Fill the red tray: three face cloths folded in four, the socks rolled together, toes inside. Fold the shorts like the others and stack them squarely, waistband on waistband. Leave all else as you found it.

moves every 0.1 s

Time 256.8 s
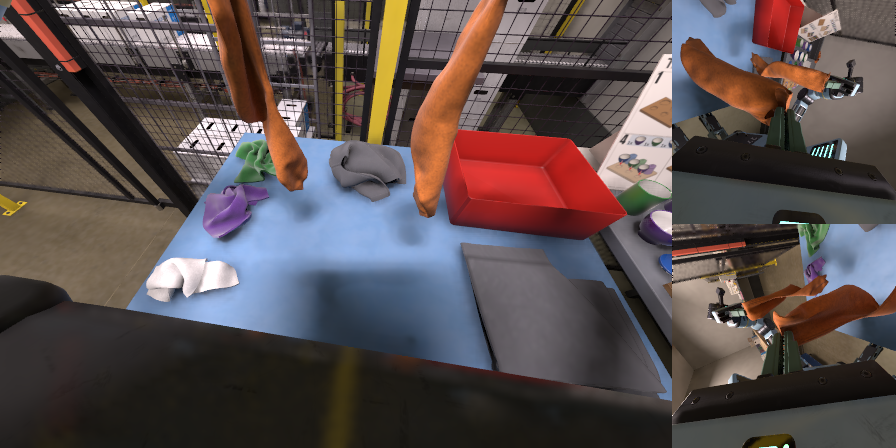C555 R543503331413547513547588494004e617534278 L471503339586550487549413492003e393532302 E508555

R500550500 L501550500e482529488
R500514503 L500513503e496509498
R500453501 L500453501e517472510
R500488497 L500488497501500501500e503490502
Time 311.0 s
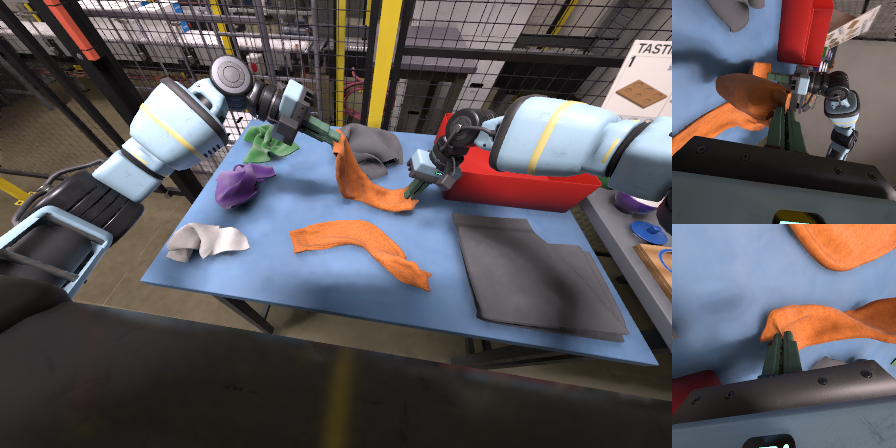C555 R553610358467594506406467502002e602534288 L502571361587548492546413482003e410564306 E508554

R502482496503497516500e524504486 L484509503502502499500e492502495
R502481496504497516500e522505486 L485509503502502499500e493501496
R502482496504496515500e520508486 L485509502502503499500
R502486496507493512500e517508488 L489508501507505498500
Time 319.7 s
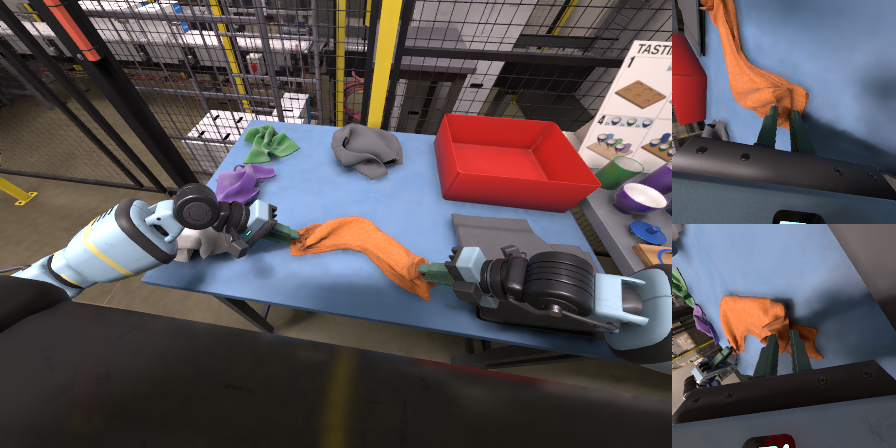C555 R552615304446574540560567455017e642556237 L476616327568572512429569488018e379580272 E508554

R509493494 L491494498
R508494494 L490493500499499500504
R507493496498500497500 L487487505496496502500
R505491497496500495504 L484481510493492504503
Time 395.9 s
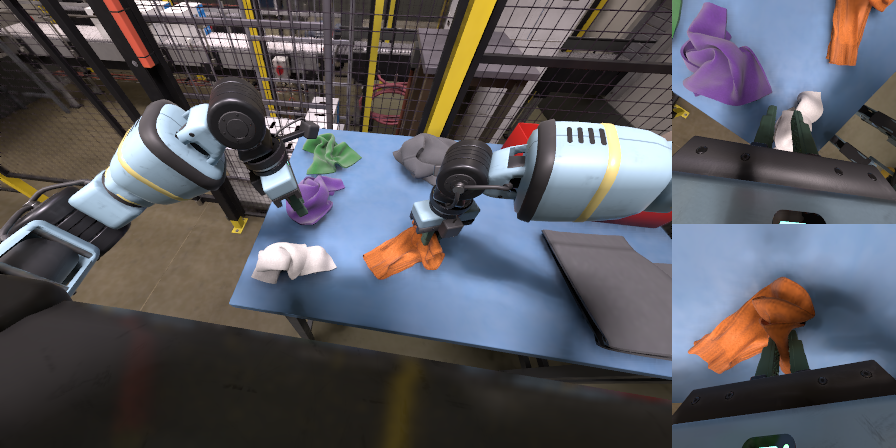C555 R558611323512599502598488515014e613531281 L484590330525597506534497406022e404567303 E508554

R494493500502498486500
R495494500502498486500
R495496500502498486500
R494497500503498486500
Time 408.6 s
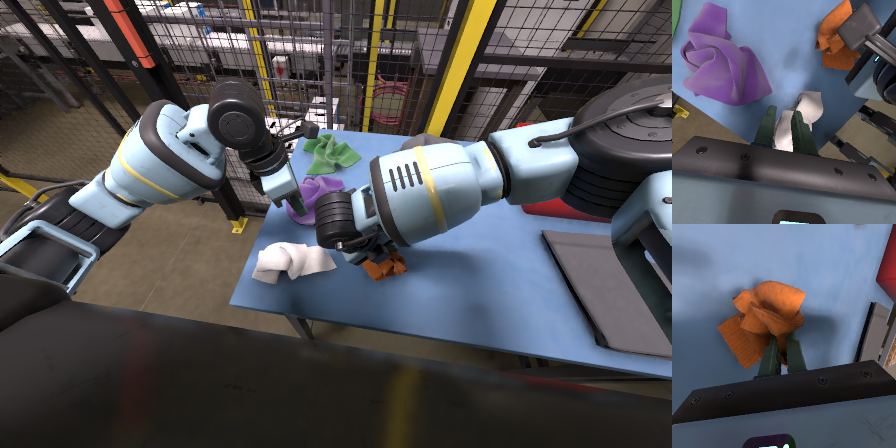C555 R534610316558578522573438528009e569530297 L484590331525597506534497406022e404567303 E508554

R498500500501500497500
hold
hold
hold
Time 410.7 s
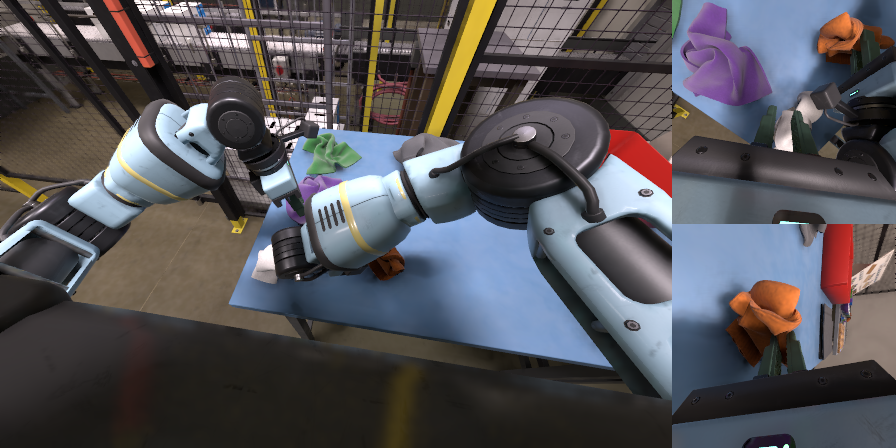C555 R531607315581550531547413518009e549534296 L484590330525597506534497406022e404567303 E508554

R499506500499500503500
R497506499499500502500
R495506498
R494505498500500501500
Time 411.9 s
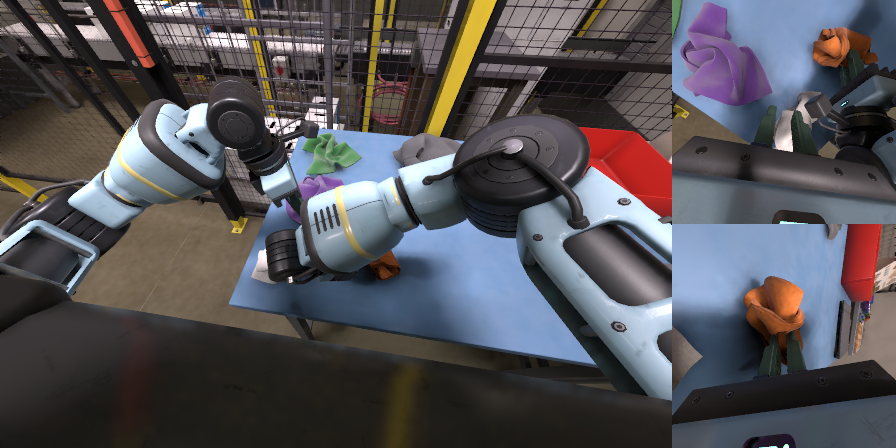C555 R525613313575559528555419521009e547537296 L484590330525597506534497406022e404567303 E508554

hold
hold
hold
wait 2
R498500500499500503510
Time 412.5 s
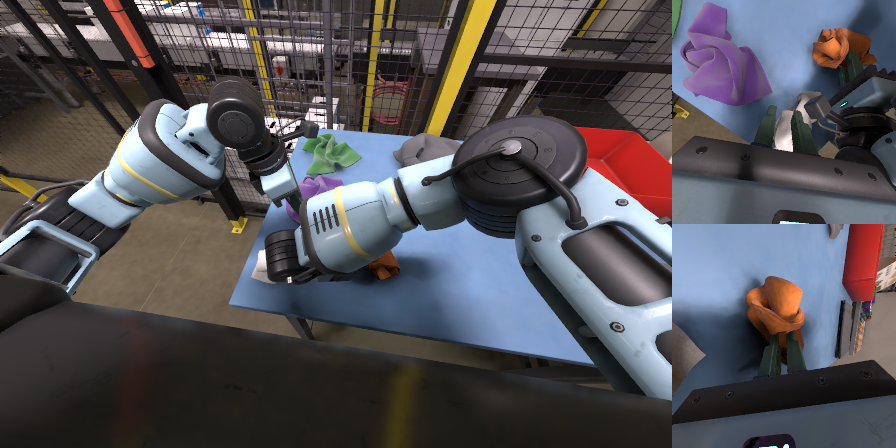C555 R524613313575560528556420521009e547538296 L484590330525597506534497406022e404567303 E508554

R496501499498501505517
R495501498498501506500
R495501498497501507509
R495501498497501509500
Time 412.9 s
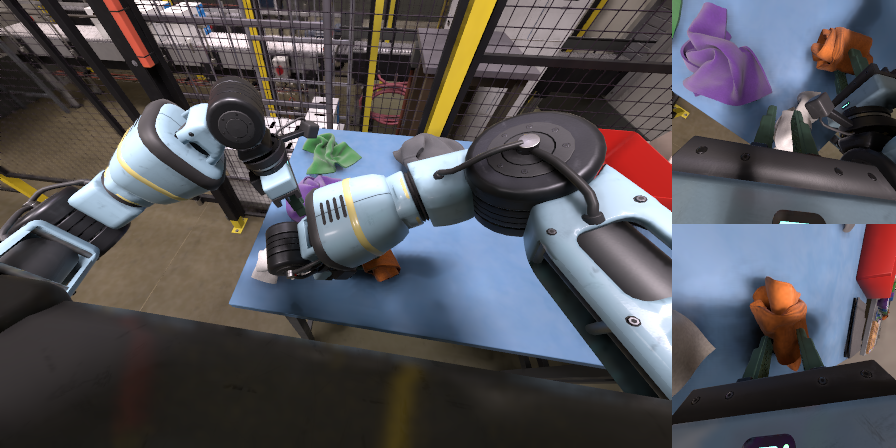C555 R522613312569568525564427523035e550537297 L484590330525597506534497406022e404567303 E508554

R495501498496500511508
R494500498495500512500
R494500498495500513509
R494500498496500513500
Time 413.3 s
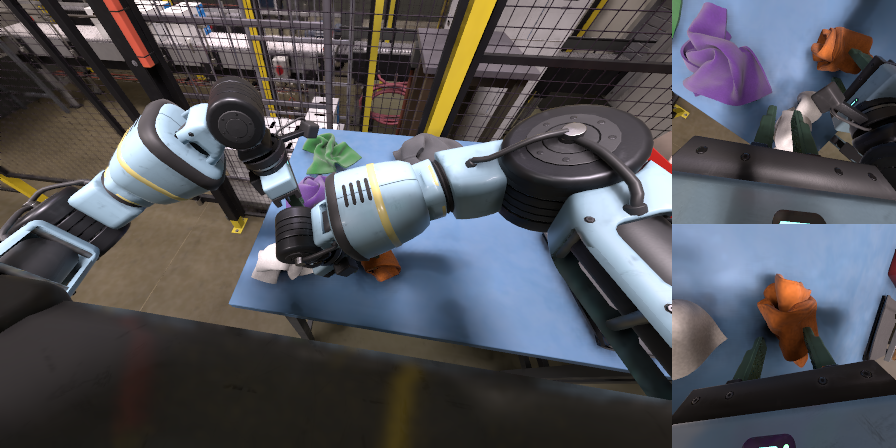C555 R520614311555582519577442528052e558536298 L484590330525597506534497406022e404567303 E508554

R494500498496500513504
R495499498495500513500
R496499499495500513504
R496499499495500513500
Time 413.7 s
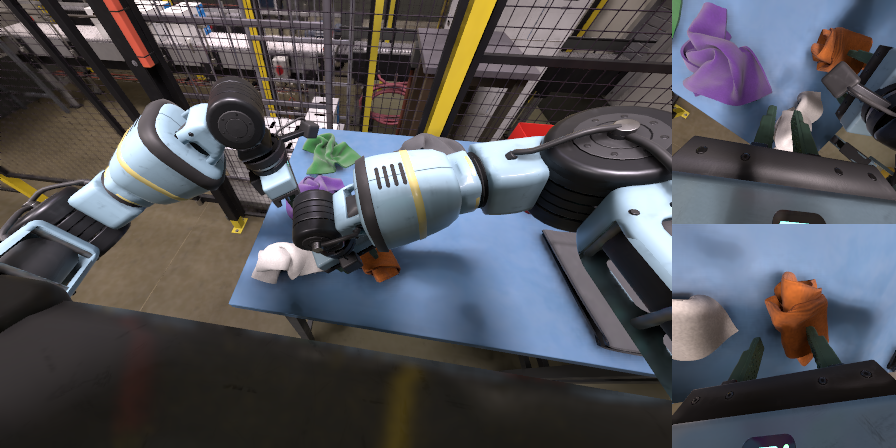C555 R517613310537592513586460531060e568536298 L484590330525597506534497406022e404567303 E508554

R496499499495500513504
R497499498495500513500
R497497498496501512508
R498488499496500512500
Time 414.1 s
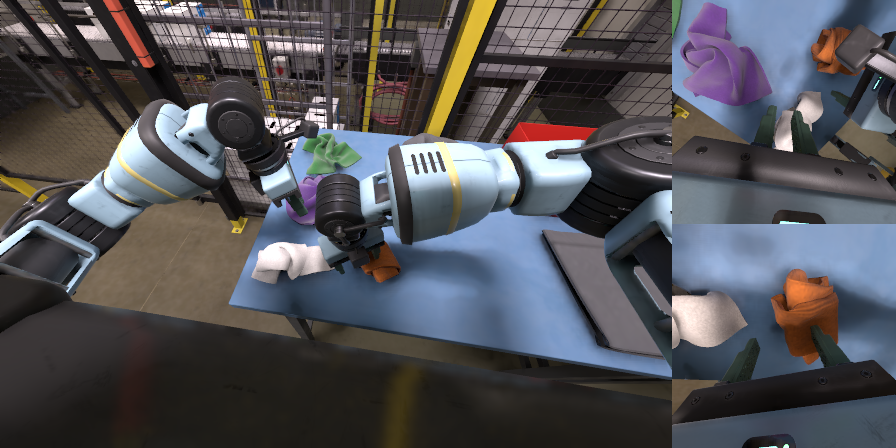C555 R516612310519598507592480533072e578537296 L484590330525597506534497406022e404567303 E508554

R500478500495500513508
R501473501495500513500
R503475501496500512509
R508483503497500508500
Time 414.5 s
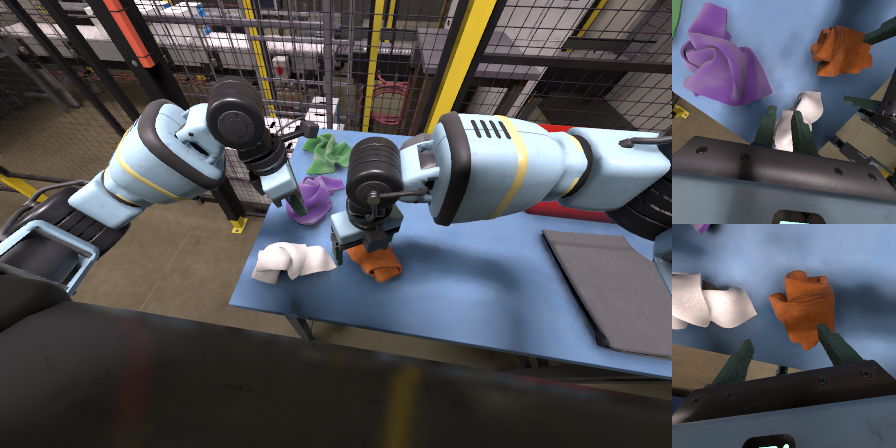C555 R517601310500600501594499534089e590535293 L484590330525597506534497406022e404567303 E508554

R513491505499500502510
R516494506
R517495506500500500509
R517495506
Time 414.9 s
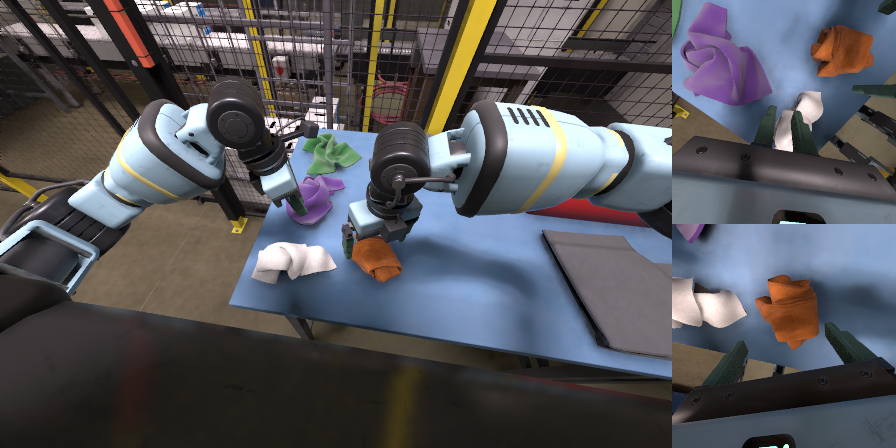C555 R524598313499600500594501534108e597534291 L484590330525597506534497406022e404567303 E508554

R515495505
R509496503
R503499501
hold
hold
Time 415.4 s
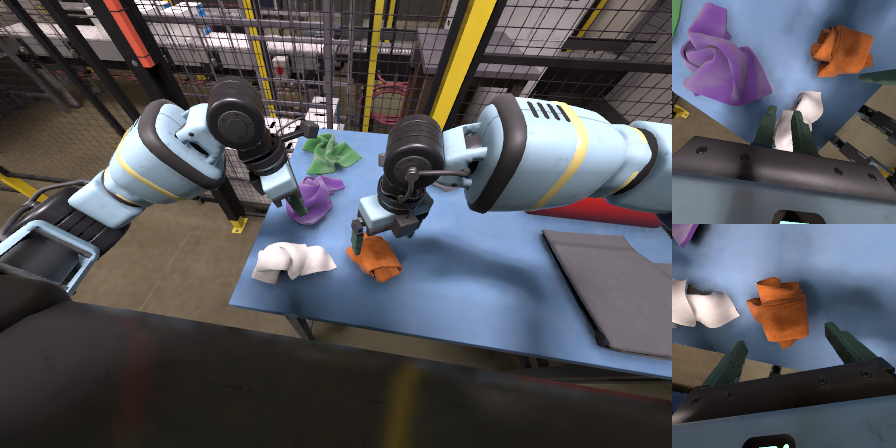C555 R527597314500600500594500534108e600534289 L484590330525597506534497406022e404567303 E508554

R500512499
R499524497
R499529496e496512502
R499528496
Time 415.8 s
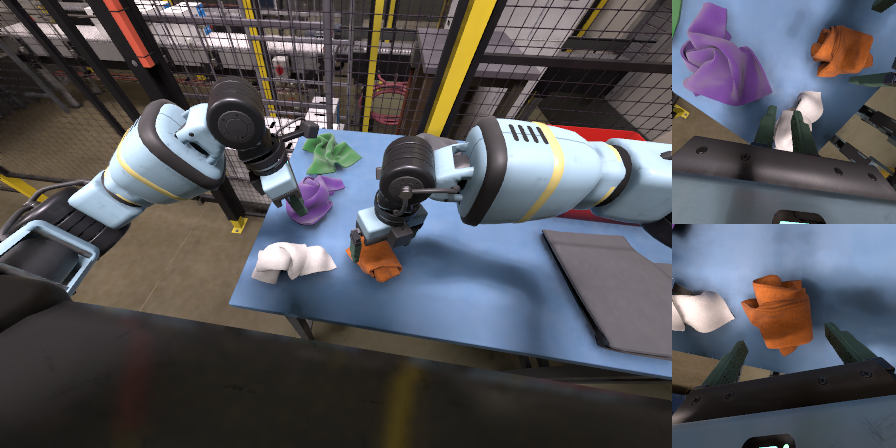C555 R527606313500600500594500534108e599538290 L484590330525597506534497406022e404567303 E508554

R500523498
R500519500
R500517500
R499517500
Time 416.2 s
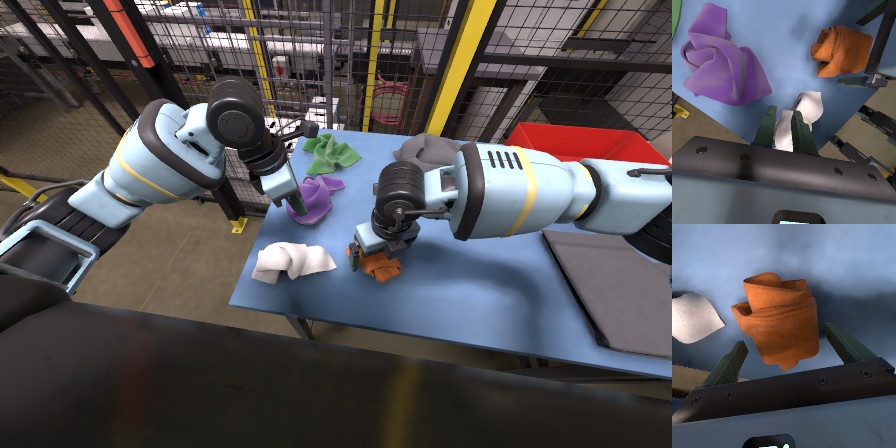C555 R527615312500600500594500534108e599543290 L484590330525597506534497406022e404567303 E508554

R500517500
R500516500
R500510500
hold
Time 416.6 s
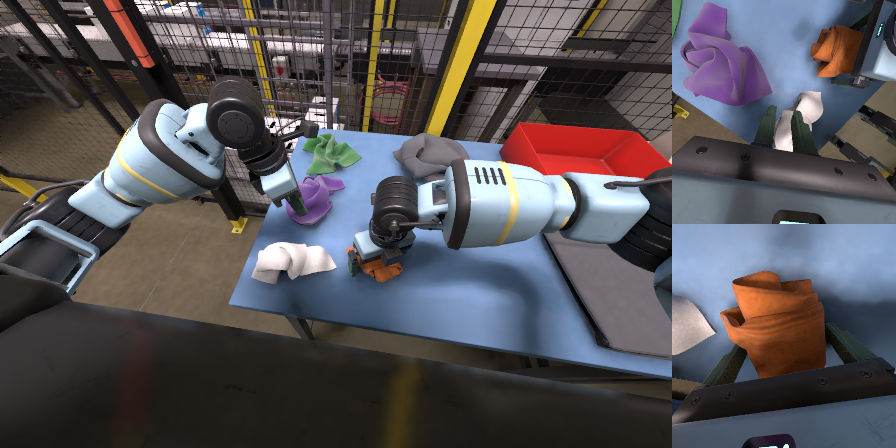C555 R527621312500600500594500534108e598546290 L484590330525597506534497406022e404567303 E508554

hold
R500500500500500500491
hold
hold
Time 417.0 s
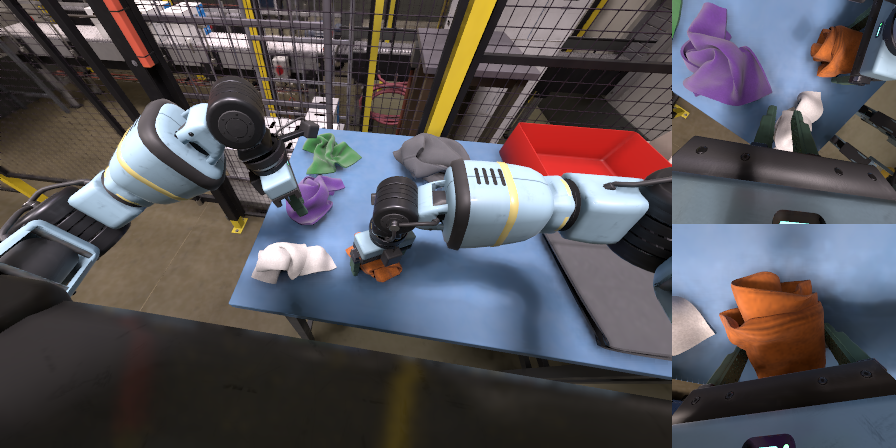C555 R527621312500600500594500534099e598546290 L484590330525597506534497406022e404567303 E508554

hold
R501499500500500500489
hold
hold
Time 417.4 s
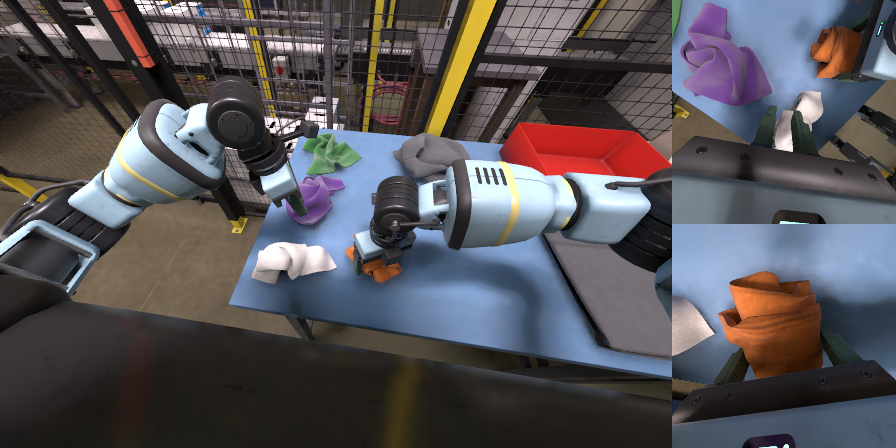C555 R527621312500600500594500534088e598546290 L484590330525597506534497406022e404567303 E508554

R500500500500500500490
hold
R501500500500500500497
hold
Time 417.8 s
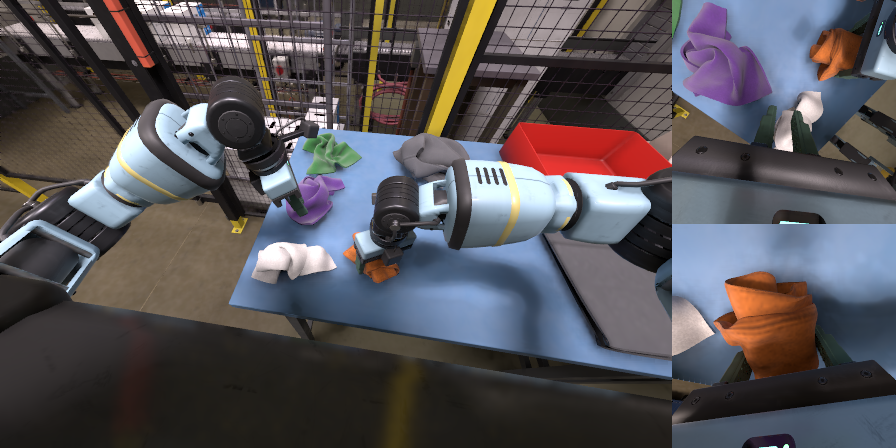C555 R527621312500600500594500534075e598546290 L484590330525597506534497406022e404567303 E508554

R500500500
R500500500500500500490
hold
hold
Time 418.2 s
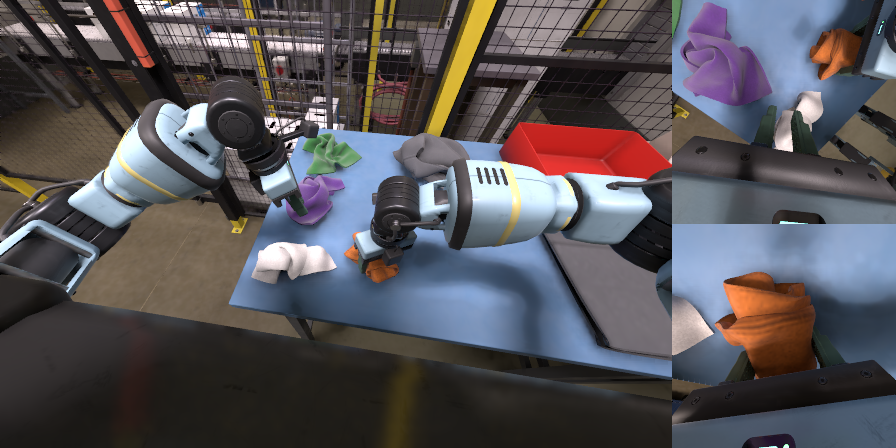C555 R527621312500600500594500534065e599546290 L484590330525597506534497406022e404567303 E508554

hold
R500500500500500500490
hold
hold
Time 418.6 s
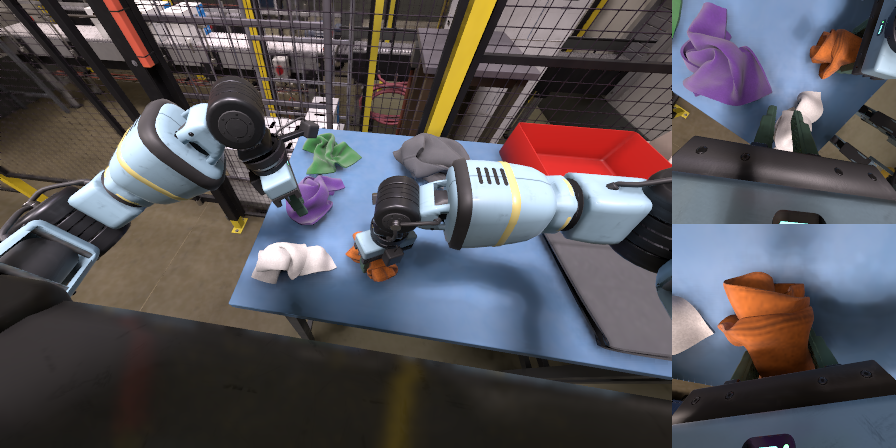C555 R527621312500600500594500534056e599546290 L484590330525597506534497406022e404567303 E508554

R501500501500500500497
hold
R500500500
R500500500500500500490
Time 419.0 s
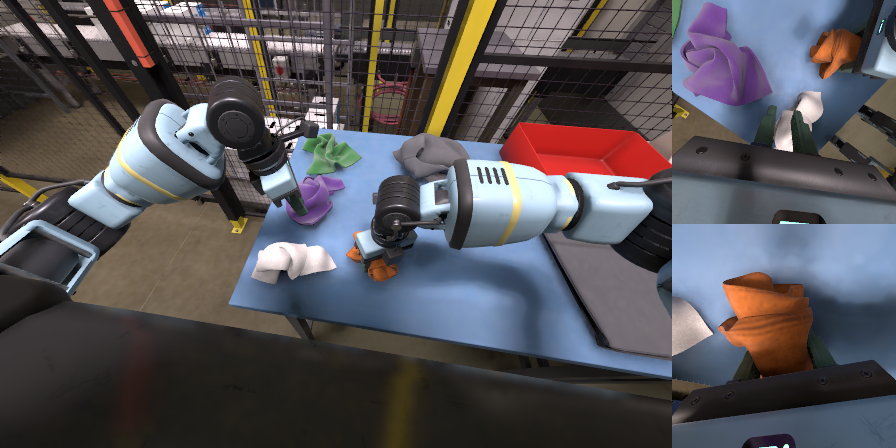C555 R528621313500600500594500534046e599546289 L484590330525597506534497406022e404567303 E508554

hold
hold
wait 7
R500494500500500500497
R500488500500500500492
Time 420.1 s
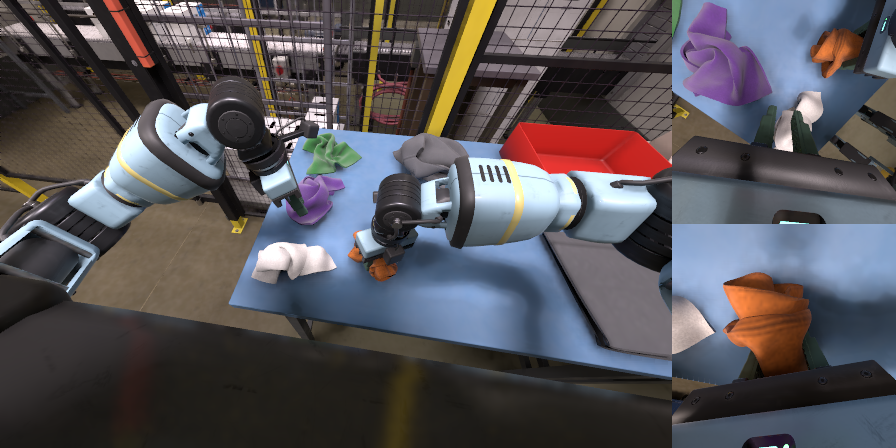C555 R528619313500600500594500534036e599545289 L484590330525597506534497406022e404567303 E508554

R500485500500500500504
R501485500500501500500
R506484503500506500500
R511483506500512500500
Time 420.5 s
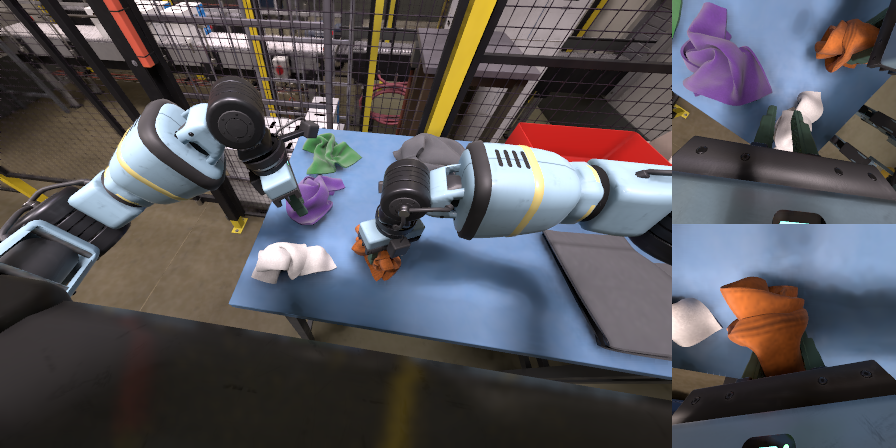C555 R529612313500600500596500528036e601542289 L484590330525597506534497406022e404567303 E508554

R514481507499514500500
R514481506499514500500
R513481507500514500500
R513482507500514499500
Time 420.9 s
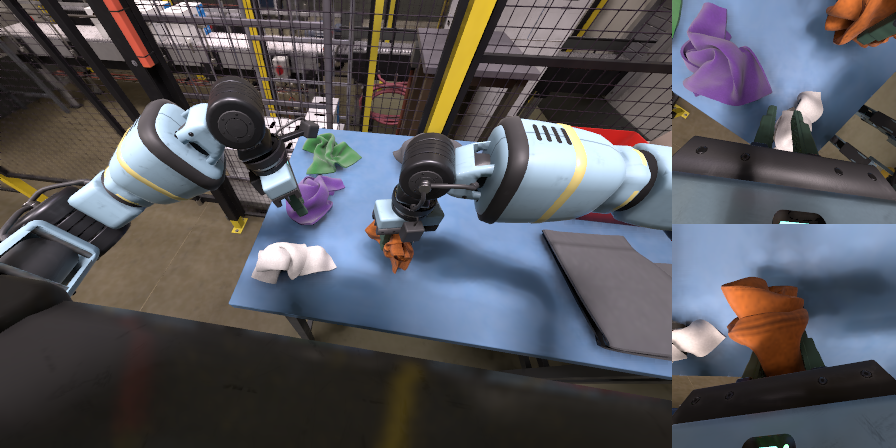C555 R535604316500600500600500506036e605538287 L484590330525597506534497406022e404567303 E508554

R514482507500515499500e508487495
R513481507500515500500e509487494
R513481506500514500500e510489493
R513481507500514500500e508490494
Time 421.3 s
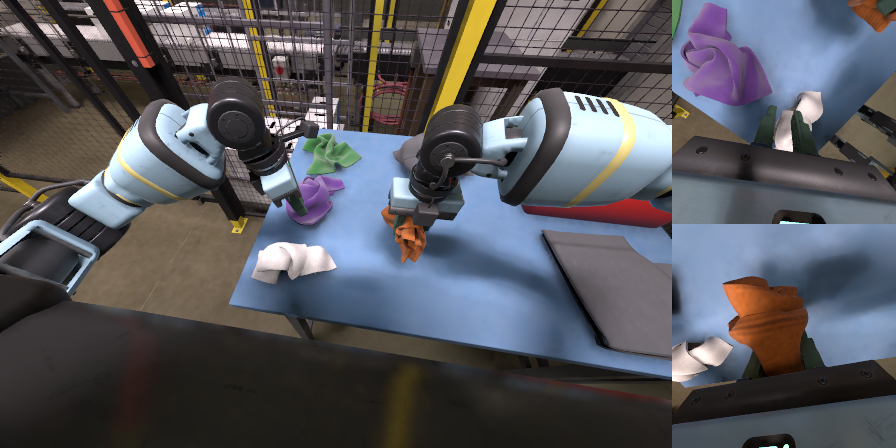C555 R541596319500600500599500484036e609533284 L484590330525597506533497406022e404567303 E508554

R514482507500514500500
R513483506500513500500
R507489504500508500500
R502496502
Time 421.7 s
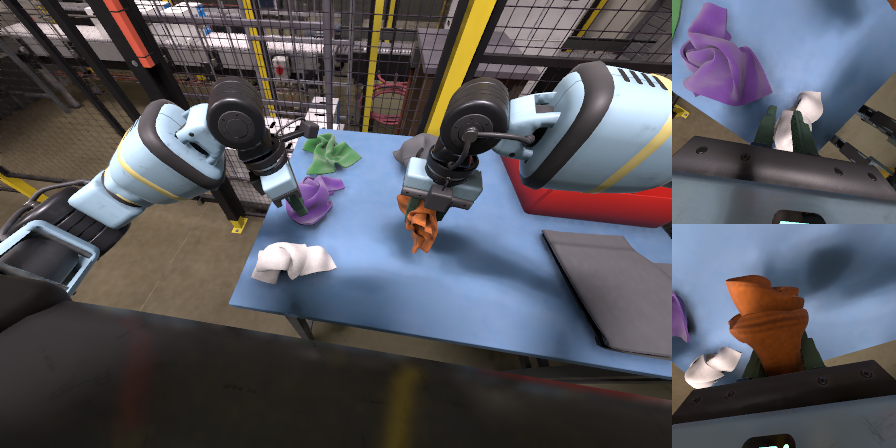C555 R546590322499600500595501469036e612530282 L484590330525597506534497406022e404567303 E508554

hold
hold
hold
hold
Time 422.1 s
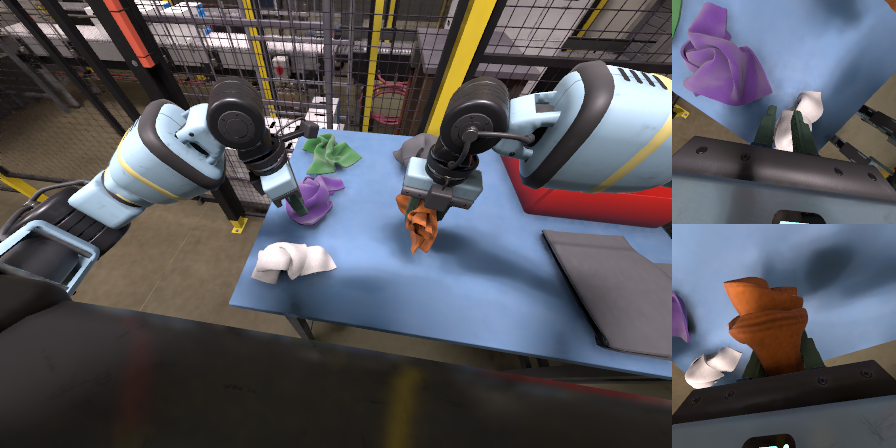C555 R546590322500600500595500469036e612529282 L484590330525597506534497406022e404567303 E508554

hold
hold
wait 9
B500498500
B501497500
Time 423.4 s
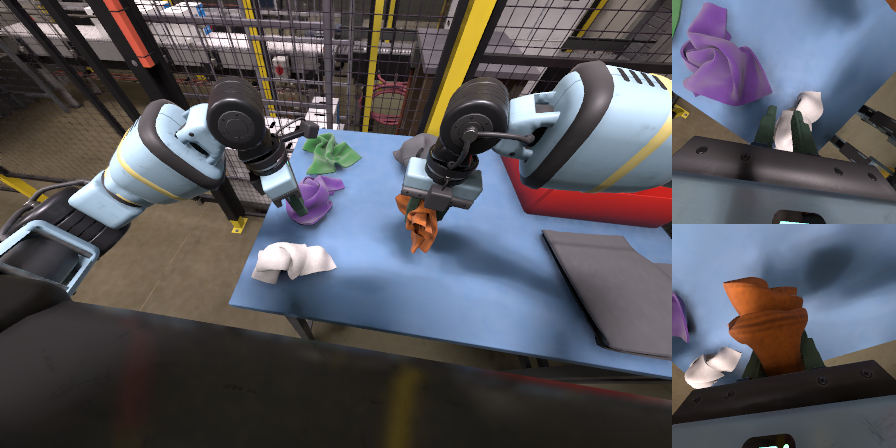C555 R546590322500600500595500469036e612530282 L484590330526597506533497406022e404567303 E508554

B501495500
B502494500
B502493500
B502492500
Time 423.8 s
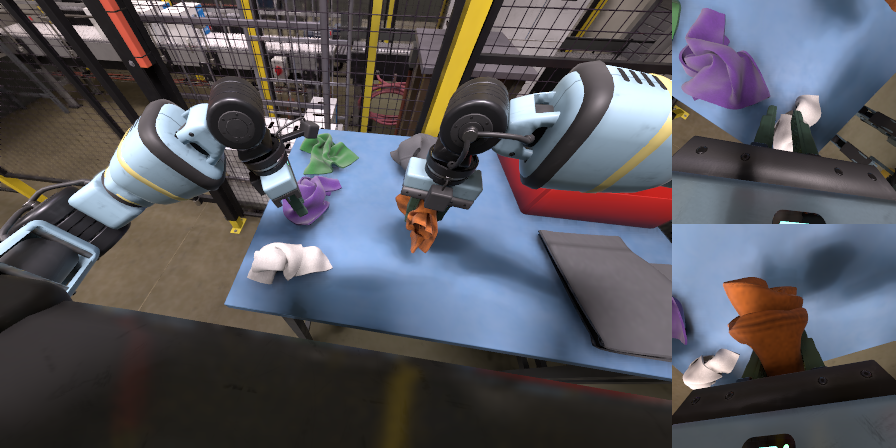C555 R546590322500600500595500469036e612529282 L484590330525597506534497406022e404567303 E508554

B502491500
B502490500
B502490500
B503490500
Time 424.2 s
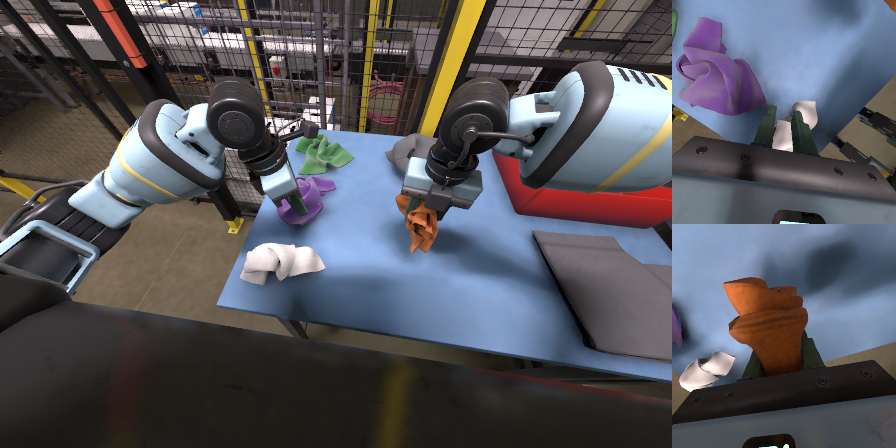C555 R546590322500600500595500469036e612530282 L484590330525597506534497406022e404567303 E508554

B503491500
B502491500
B502492500
R500500499 B502493500
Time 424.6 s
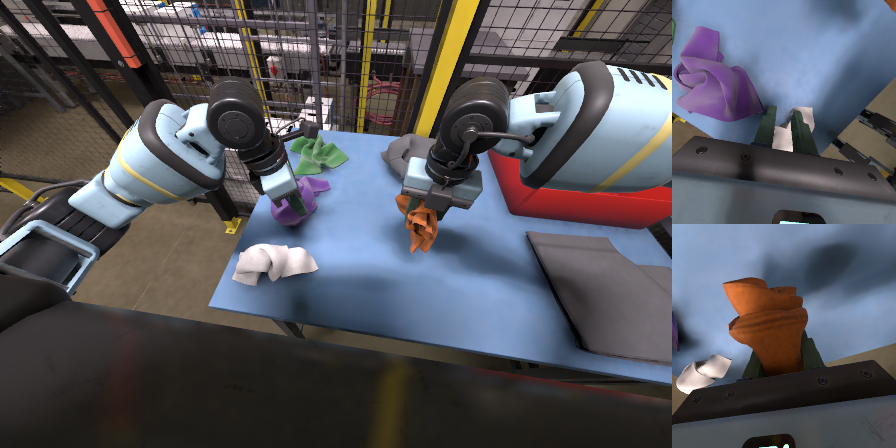C555 R546590322500600500595500469036e612530282 L484590330525597506534497406022e404567303 E508554

B501494500
B501496500
B501498500
hold
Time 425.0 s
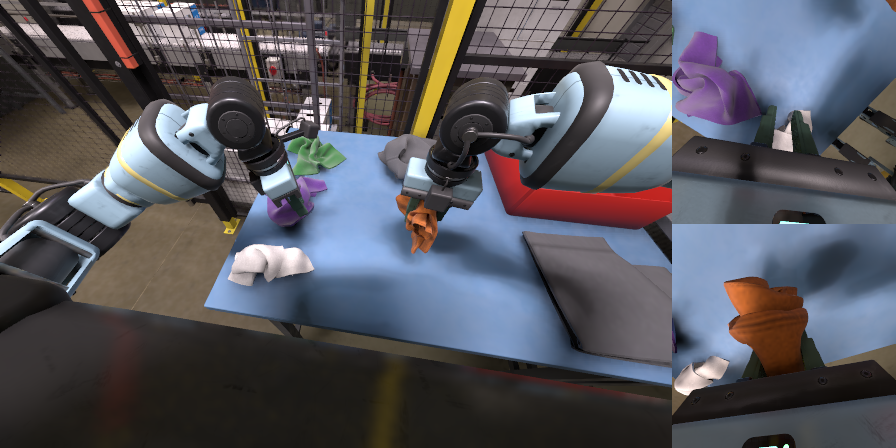C555 R546590322500600500595500469036e612530282 L484590330525597506534497406022e404567303 E508554

B500499500
B500498500
B501497500
B501495500
